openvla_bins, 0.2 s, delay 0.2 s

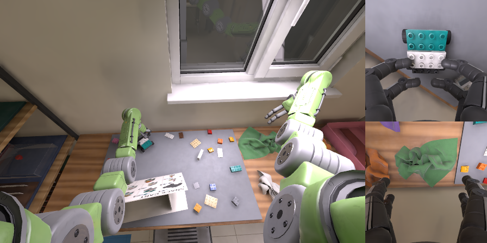R 552 -14 771, 0 62 79, -100 4 -3, 126, tips 18 -74 147, 18 74 147, -18 74 147, -18 -74 147. L -275 117 927, -3 59 81, -71 56 -43, 47, tips 18 32 131, 18 -31 131, -18 -17 127, -18 16 127. Base. Camera 873, 0 -61 -79

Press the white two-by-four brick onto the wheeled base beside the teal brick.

128 128 128 128 128 128 255 128 128 128 128 128 128 128 128 128 128 128 128 128 129 130 128 128 128 65 128 128 128 128 128 128 128 128 128 128 128 128 128 128 128
